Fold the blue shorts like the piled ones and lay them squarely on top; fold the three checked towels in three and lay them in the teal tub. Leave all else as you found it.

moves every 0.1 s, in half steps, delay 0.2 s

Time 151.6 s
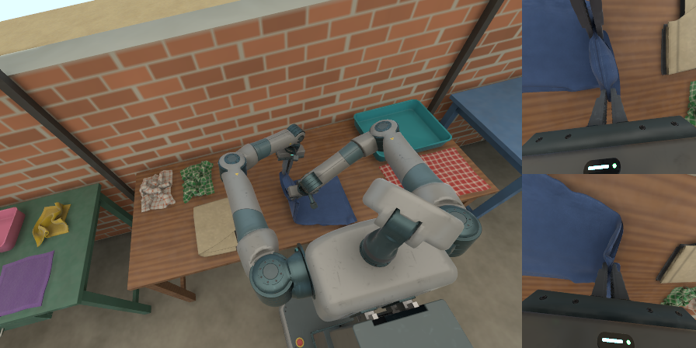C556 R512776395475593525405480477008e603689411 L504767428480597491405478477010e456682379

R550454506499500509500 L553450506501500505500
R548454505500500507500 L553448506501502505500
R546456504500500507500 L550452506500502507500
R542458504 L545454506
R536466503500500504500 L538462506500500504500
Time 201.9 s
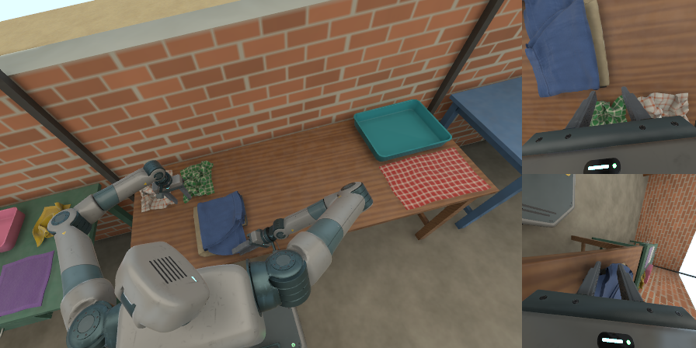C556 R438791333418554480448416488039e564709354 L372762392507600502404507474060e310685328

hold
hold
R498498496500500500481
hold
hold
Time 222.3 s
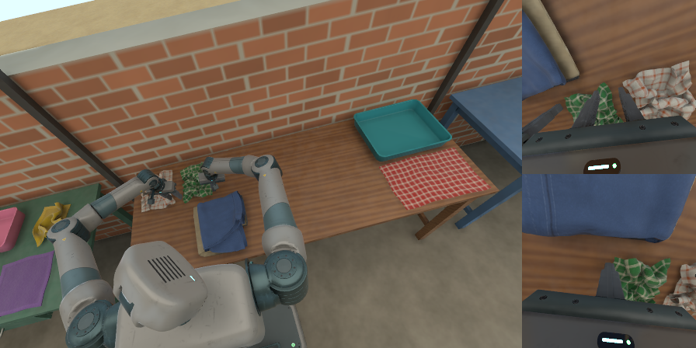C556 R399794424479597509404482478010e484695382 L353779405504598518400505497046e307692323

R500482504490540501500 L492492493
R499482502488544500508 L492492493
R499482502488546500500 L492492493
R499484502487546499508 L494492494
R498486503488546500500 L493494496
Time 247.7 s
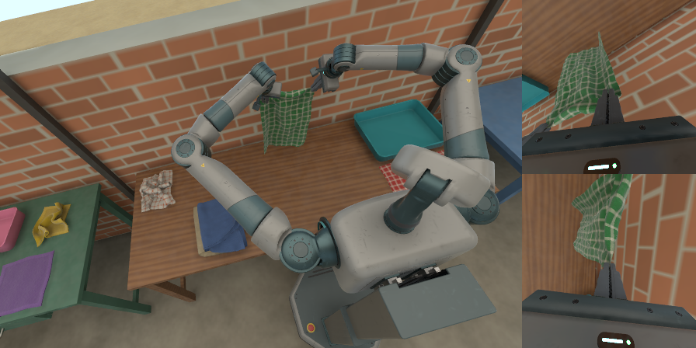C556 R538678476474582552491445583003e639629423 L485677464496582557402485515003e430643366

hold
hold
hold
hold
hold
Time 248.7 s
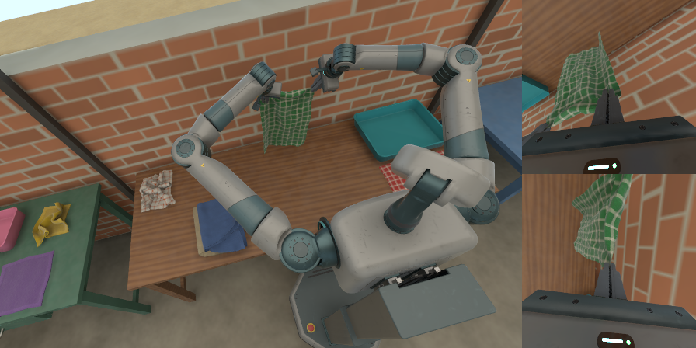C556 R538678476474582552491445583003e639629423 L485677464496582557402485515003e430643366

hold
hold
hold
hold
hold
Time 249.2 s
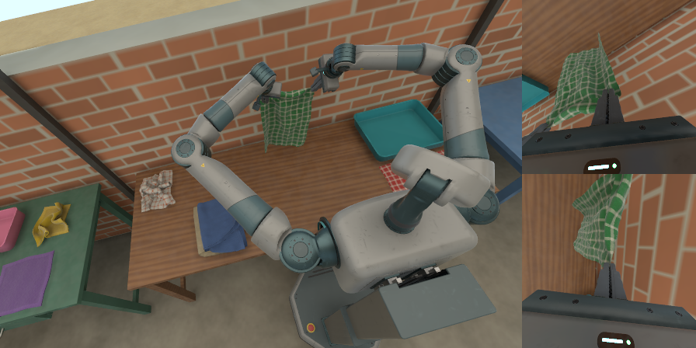C556 R538678476474582552491445583003e639629423 L485677464496582557402485515003e430643366

hold
hold
hold
hold
hold
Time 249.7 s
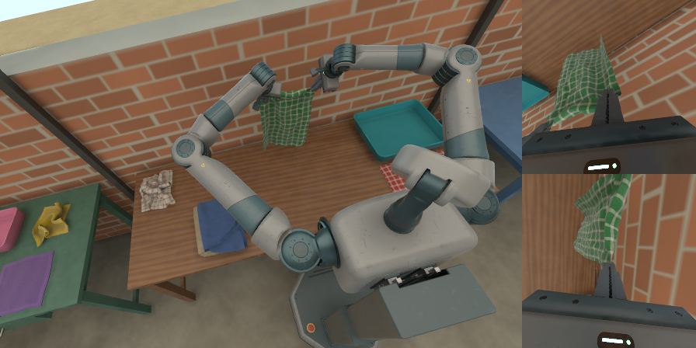C556 R538678476474582552491445583003e639629423 L485677464496582557402485515003e430643366

R500510507498500499500 L498508508498498499500
R498522520 L494522518498496496500
R497542533494498499500 L492542530494492494500
R495556539491498499500 L489556535492490493500
R496568537489496498500 L489566535490488489500
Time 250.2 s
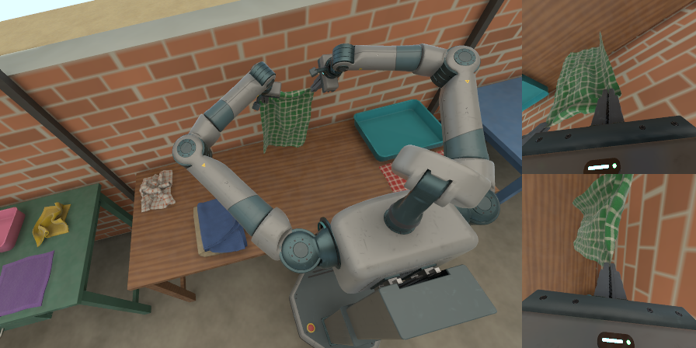C556 R537682479474583550490447584003e637631424 L484682467496584555402487512003e431645368

R498574531489496498500 L493574528490488489500
R501576517489496498500 L495576516490488489500
R502578504489498498500 L499578502489490491500
R505578484489498498500 L503578483490494494500
R508580467489498498500 L508580467489498496500
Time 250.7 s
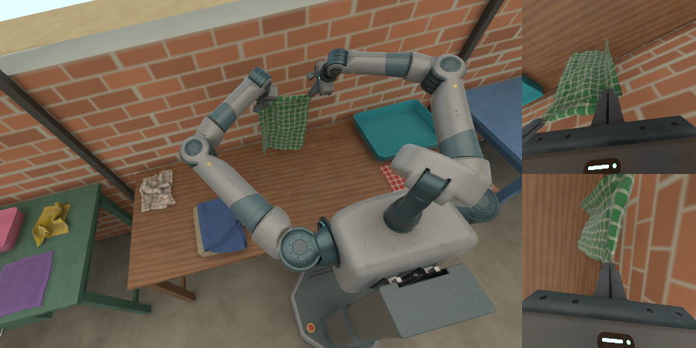C556 R536695485474587543487453587003e635640427 L482695472498587548400494506003e433652371

R511578453489498498500 L511578453489500498500
R513578447489498498500 L513578447489500498500
R515574444489498498500e511530504 L515574444489500498500
R515572444488498497500 L515572444490500497500
R516570442490498497500 L514568441490500497500
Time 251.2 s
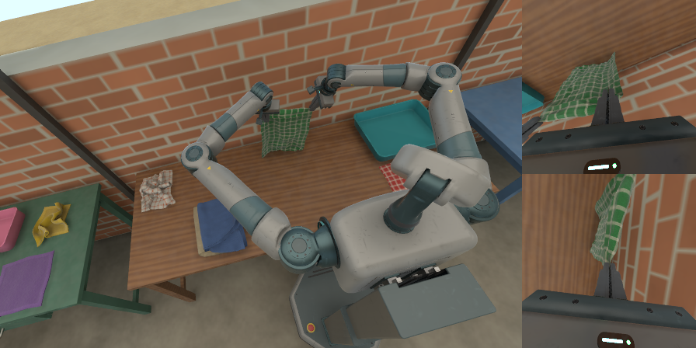C556 R538712477475590536486460590003e637648428 L484712464499591542400497505003e430660370

R515568439490498497500 L512568440490500497500
R514568436490498497500 L514566436489502498500
R515566435489498498500 L515566435489502498500
R518562434489498498500 L516564433489502498500
R517562431489498498500 L517562431489500498500
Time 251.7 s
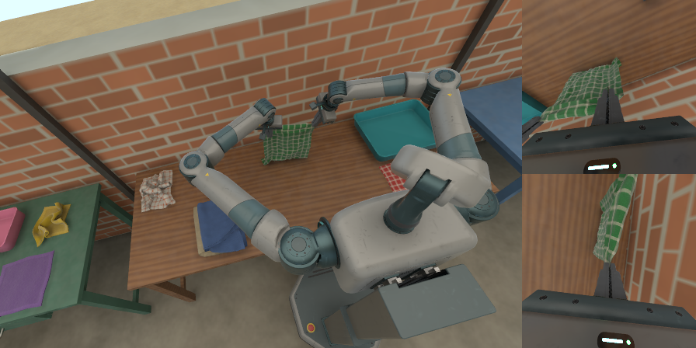C556 R541726465476592530484466593003e640653429 L486726452501593536400499506003e427667366

R517562431489498498500 L517560431490500497500
R516562430489498498500 L517560431490500497500e487526483
R518562430490498497500 L516562430490502497500
R517560429490498497500 L518562430489502498500
R517560429490498497500 L518562430489502498500
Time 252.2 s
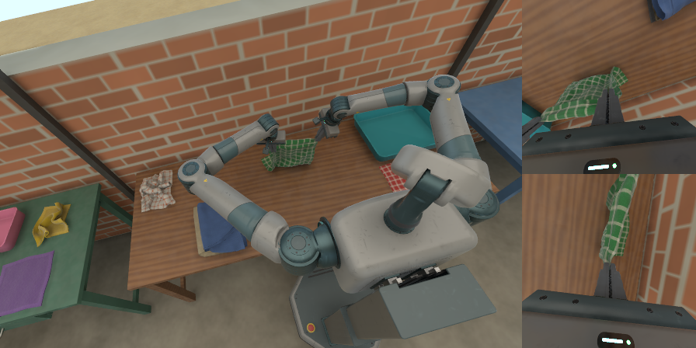C556 R545740450477595522482473595003e643660429 L490740437503596529400501507003e424672362

R517560429489498498500 L518560430489500498500
R517560431488498497500 L516560430490500497500
R517560431489498498500e503536499 L517560431490500497500
R517560431489498498500e498536499 L517560431490502497500
R517560431490498497500e503536499 L516560430489502498500
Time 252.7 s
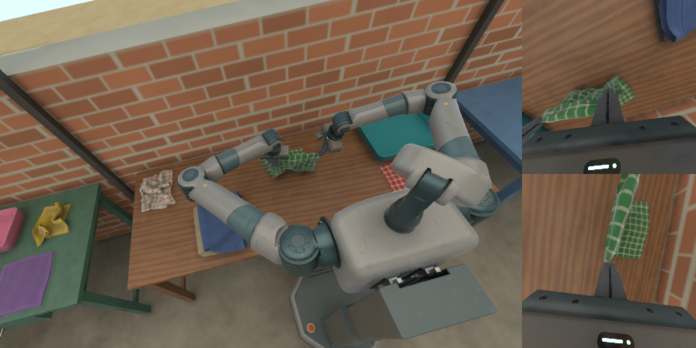C556 R548752438479596516481480596003e645667429 L493752425505597523400503507003e422679359

R517560431490498497500e498540499 L516560430489502498500
R517560431489498498500e499544497 L517560431489500498500
R516560430489498498500e499544497 L517560431490500497500
R516560430489498498500e499542497 L517558431490500497500
R517558429489498498500e500546496 L516558430490500497500
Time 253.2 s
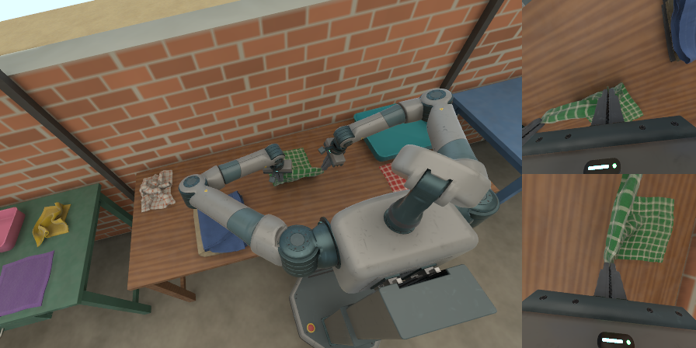C556 R551766423480598508479487597003e645675429 L497766410507599515400506508003e421686356

R517558429492498498500e499550495 L516556430490502497500
R518558427490498497500e499548495 L517556429489502498500
R518558430490498497500e497548494 L517558429489502498500
R518556427489498498500e498548492 L519556428489500498500
R517554429489498498500e498546492 L518556427488500497500
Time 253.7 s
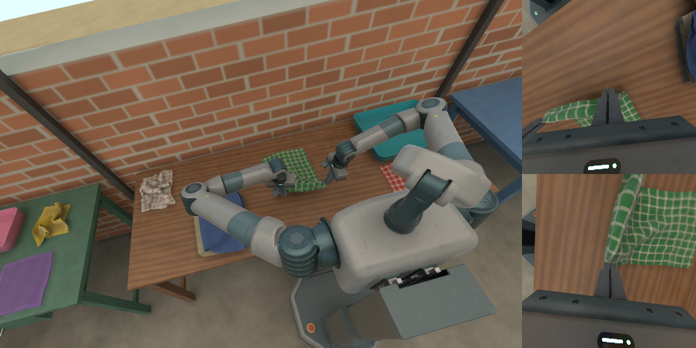C556 R554777410482598502478493597003e645684428 L499776397508599509401508508003e420693352

R518552427488498497500 L517552429486500496500
R517548431486498496500 L516546433486502496500
R514538441486498496500 L516538442489502496500
R511530453488498497500 L511528453490502497500
R507518472 L508518470
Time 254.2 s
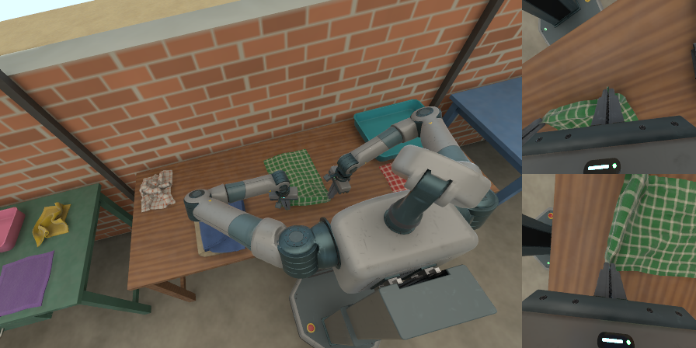C556 R557787396484598494476502597003e644693426 L503787384510599500401510508003e421700350

L504508486496500500500
hold
hold
L501498498
hold
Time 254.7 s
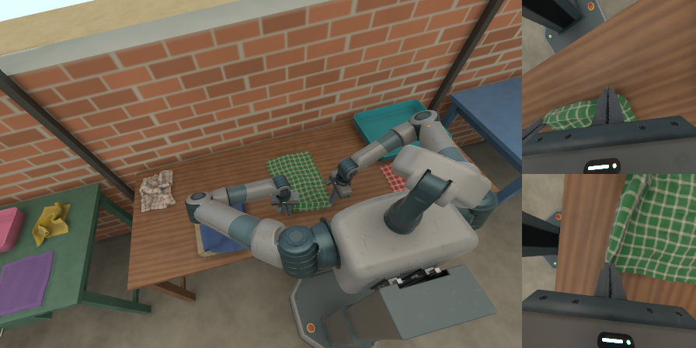C556 R558790393484598491476505597003e644696425 L504789380511599497401511508003e421702349

hold
R502498497496498500500 L500498496497502498500
R503498495489498498500 L500498496490506497500
R504500493481496496500 L500500493482512494500e504486516
R504502493476496493500 L502500492477516491500
R505502491472494493500 L502502489473518491500
R503504490467494492500 L504504486471520490500
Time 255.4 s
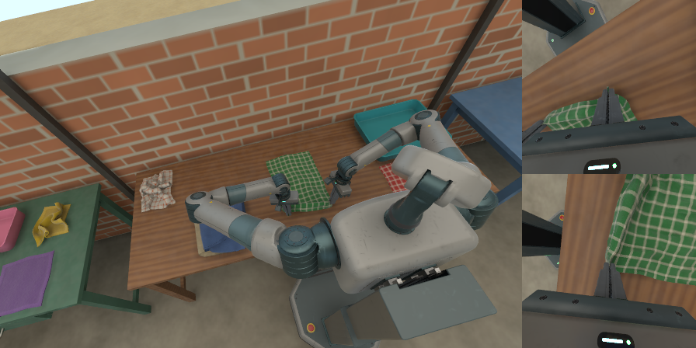C556 R558790393486598484475512596003e644695426 L503790379513599491402514511003e421700351

R504508489467494492500 L505508484469520489500
R503512488468496491500e477514500 L505510484471518490500
R503520488471496490500e470520499 L506518482473516491500
R502524489474496489500 L504524481475514492500
R502526489480496491500 L503526483478512494500
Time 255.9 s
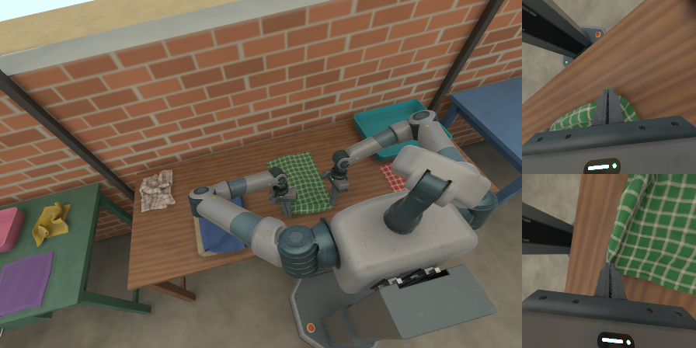C556 R559792391493593463473534590002e641696426 L504791377517594469405524520003e425701355

R502524492483498493500 L504522486484508495500
L503512490490506497500
hold
R502502497
hold
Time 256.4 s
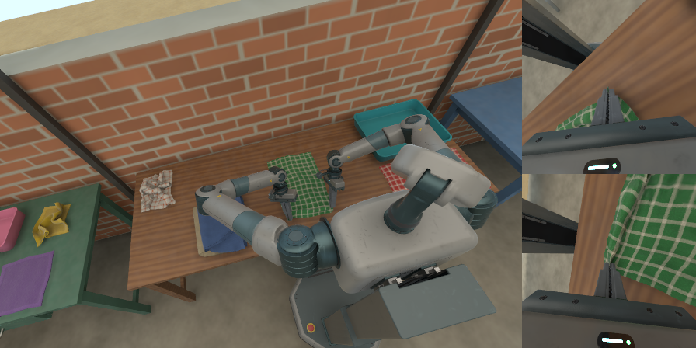C556 R559796390499587452473546584002e637701425 L504796374518588456408531523003e428704358

hold
R501498498
hold
R502498497502500501510 L501500498502500501511
R502498492508500502500
R505498487515502502531 L502498497504500500532
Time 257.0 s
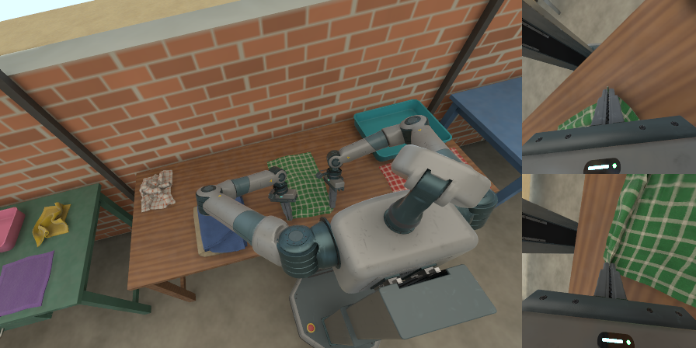C556 R559796389499588452473546585005e637701425 L504796374518588456408531523008e428704358

R506494482523502504500 L503496495506498501500
R508490479526504506507 L502490492509494505505
R507476476526504506500 L501480491513486510500
R507464476525504505507 L500466488515478514505
R508452479524504503500 L501452487518474517500
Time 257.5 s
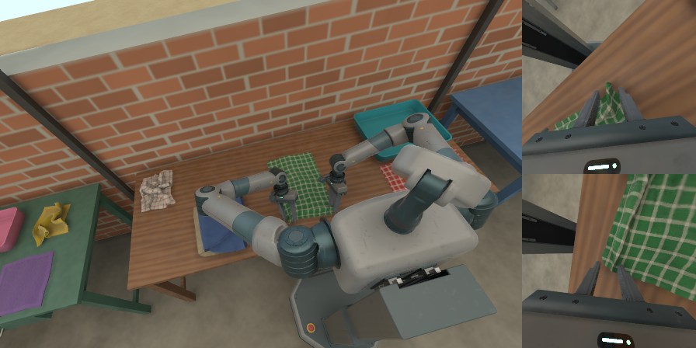C556 R560795386495593465474533591042e640698425 L505795374517590461406528522045e427704356

R507448483522502502500 L500446488516470516500
R507450492518502501500e497462510 L500448493514468515500
R504454500514502499503 L497454498512466512500
R505458508513500498500 L496458502510464511500
R503458511510500499500 L493460508510464511503
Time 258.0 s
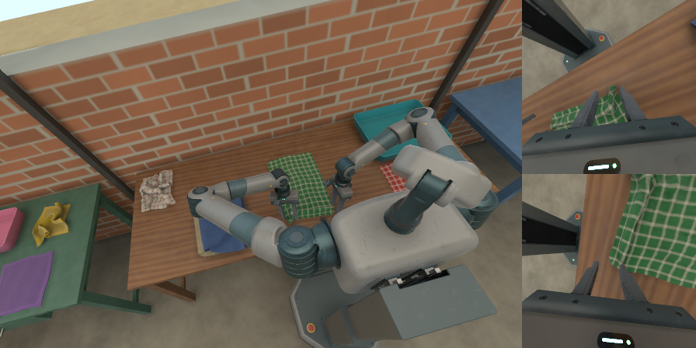C556 R561786384493598479475519595052e640691427 L504785372514596474401515505050e422698353

R502460515510500499500 L493460512510464511500
R502462520510502499500 L493462517510464511500e489476496
R503464527512502500500 L492462521511464509500
R501466531513502498503 L490466524511466509500
R499468537510500499500 L489468526511468509500
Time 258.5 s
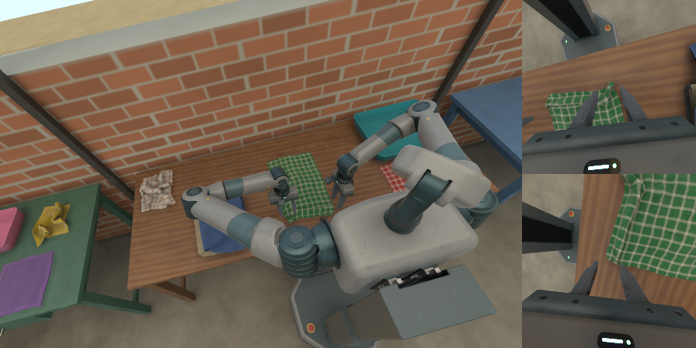C556 R562778387494599486476512596052e640684429 L503778375512598484402509480053e419694351

R498472534508500498500 L489474526509472508503
R499480532507500500500 L491478523508476507500
R500486523 L494484518504482505500
hold
hold
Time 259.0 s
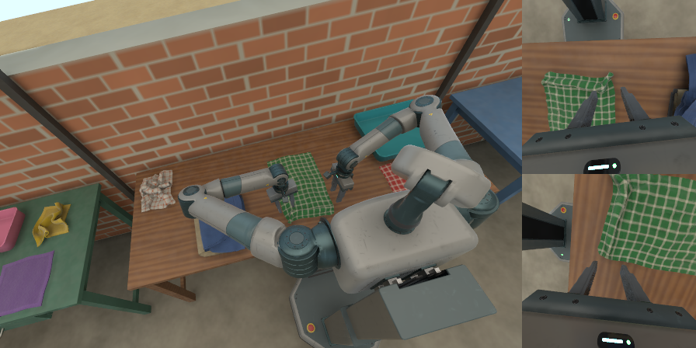C556 R561773395494600493476506597055e640679429 L500773380509599493408506461056e418691350

hold
R501498498
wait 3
R500500500 L502500501500494500500
R501500503502500501500 L500500504500486500500
R499502506 L499502509500476500500
R498504508 L499504513500468500500
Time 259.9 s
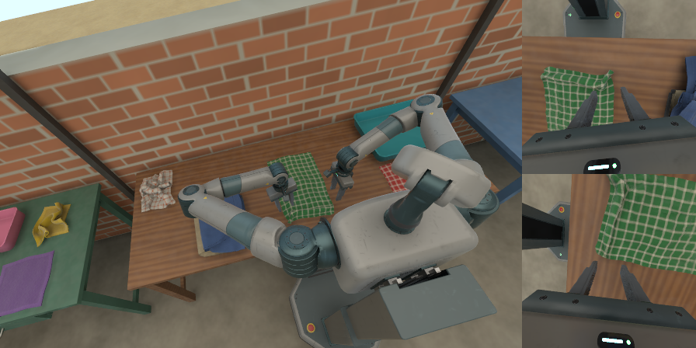C556 R561773395494600493476505597055e640679429 L500772381509599493410505458056e418691350

R497508510502500504500 L500506516500462500500
R496510511 L499510518500456500500
R496512511502500504500 L498512520500454500500
R496512511502500504500 L499512518500454500500
R496514511502500504500 L499514518500454500500
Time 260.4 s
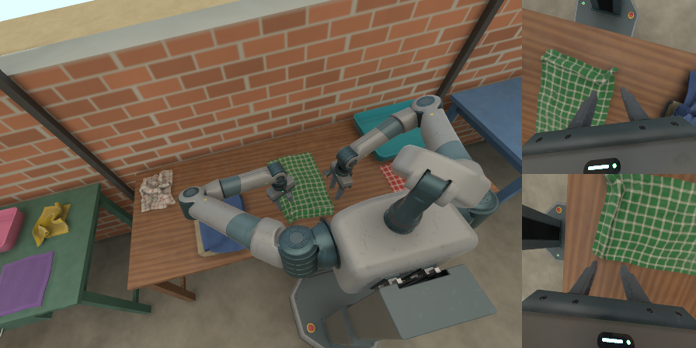C556 R560774398492600494476504597055e641680429 L500774384511599495424505435056e418693349

R495516513501502505500 L500516516500454500500e500514496
R495518513e504508498 L499518518502452501500e503512499
R496518511501500505503 L500518516502454501500
R496518511502500504500 L500518516500454500500
R494520510502500504500 L500520516500454500500
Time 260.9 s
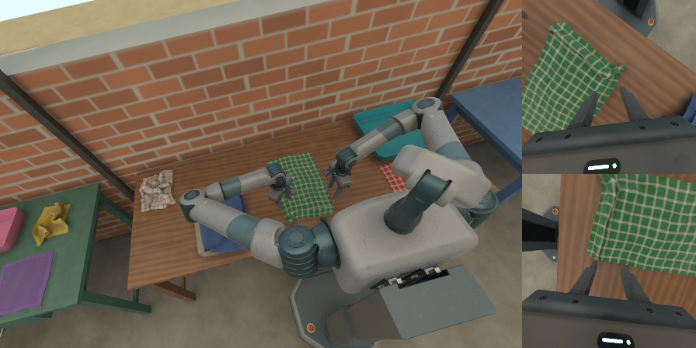C556 R559778400489599495477502597058e642682429 L499778388511599499449505414056e418696348

R493520512502500504500 L500520516501454498500
R493522512502500504500 L501522514500454500500
R492522514 L501522514498454499500
R492526514 L502524515497454498500
R492528514 L501528517497454498500
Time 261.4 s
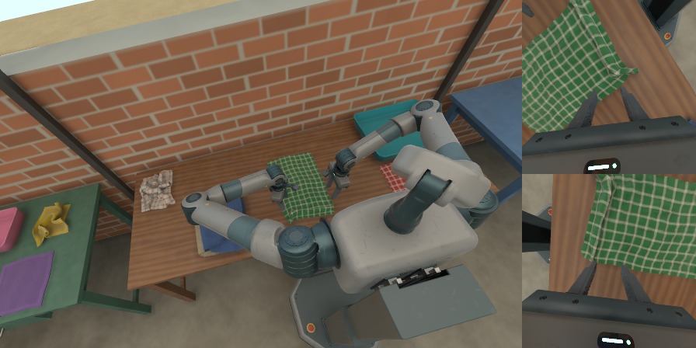C556 R557782403487599496477500597058e642685428 L499782392512599502479505402056e419701347

R490532513 L501532517497454498500
R490534513 L502534515497454498500
R494536510 L503536511495456497500
R496540507 L503540506497464498500
R498542503e493524496 L501542503497474498500
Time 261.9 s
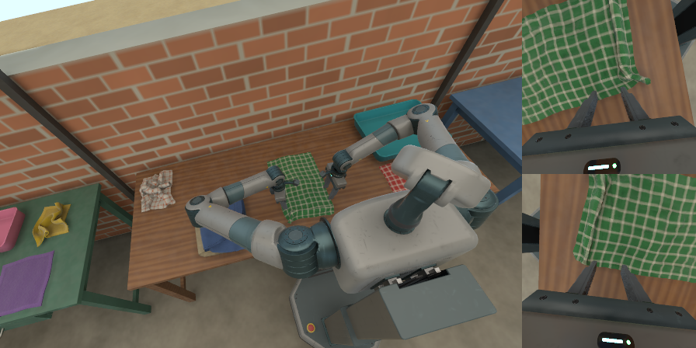C556 R555789406487599496477500597058e640690427 L499789395513599503511501401056e421706347

R500544500e491526495 L502544501498484499500
R501544498e494528494 L501542498
R501538498e496524495 L501536498
R501528498 L501528498
R501516498 L501516498
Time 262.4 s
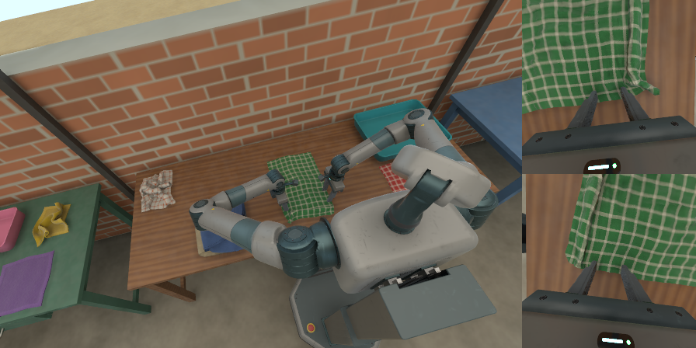C556 R555798407487599496477500597058e638695426 L499798396513599502524499403056e423711345

L501508498
L501506498500500500503
L501506498500500500503
L501506498500500500503
L501506498500500500503
L501506498500500500503
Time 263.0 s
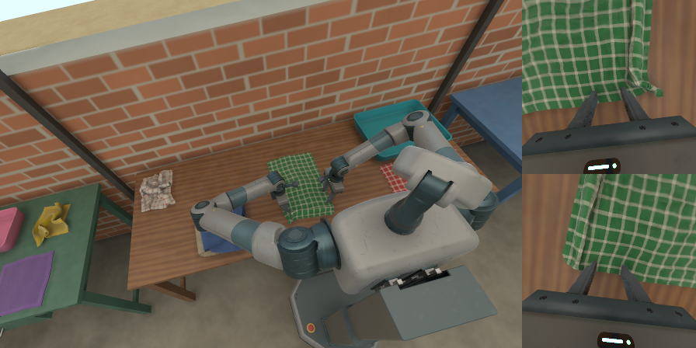C556 R554799407487599497477500597058e638696426 L499799396513599503524500403056e423712345

hold
L501506498500500500497
hold
hold
R504506498499500502492 L499506497500500500497
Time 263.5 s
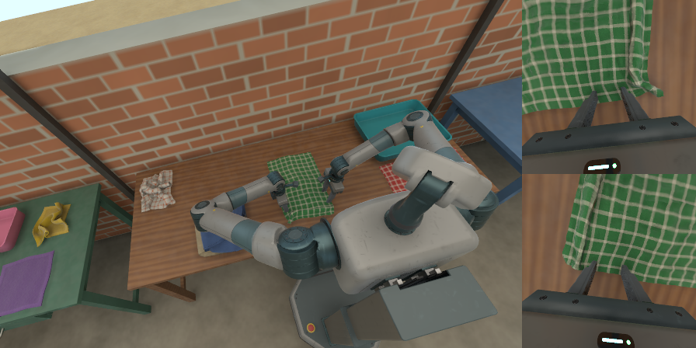C556 R554799407487599497477500597058e638696426 L499799396513599503524500403056e423712345

L499506497500500500497
R504506498500500500503
hold
R502506497500500500493 L499506497500502500493
hold
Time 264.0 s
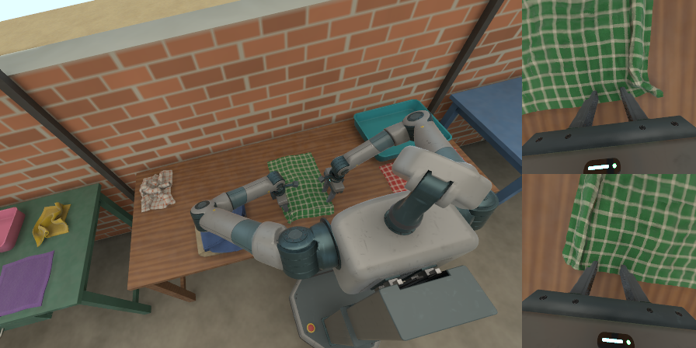C556 R554799407486599497477500597053e638696426 L499799396513599503524500403053e423712345

hold
L501506498500500500500
R503506499500500500496 L501506498500500500496
hold
R503506499500500500494 L500506496500500500494
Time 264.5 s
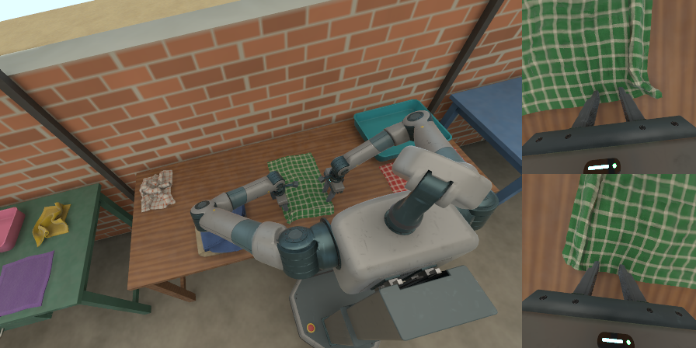C556 R554799407486599497477500597043e638696426 L499799396513599503523500403043e423712345

hold
R504506498500500500495 L499506497500500500496
hold
R502506497500500500495 L501506498500500500494
hold
